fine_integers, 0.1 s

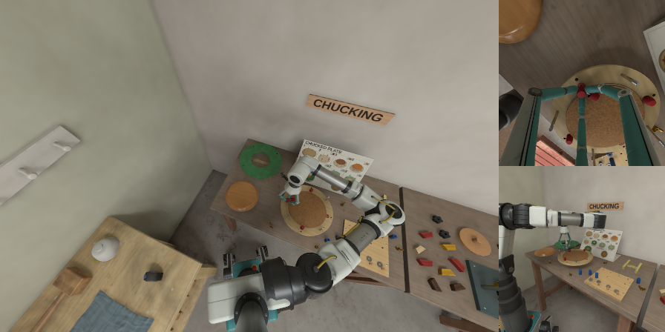R 391 -301 78, -4 -3 -100, -10 -99 3, 15, tips 0 -15 198, 11 7 198, -12 7 198. Base. Head -10 58. Camera 88 -22 1006, 52 -9 -85, -17 -98 0
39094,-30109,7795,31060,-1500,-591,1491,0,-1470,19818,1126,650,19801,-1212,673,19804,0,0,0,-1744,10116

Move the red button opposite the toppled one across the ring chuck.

39071,-30113,7570,31069,-1491,-565,16,0,-269,19422,-445,-246,19126,371,-222,19122,5,12,-1,-1734,10118
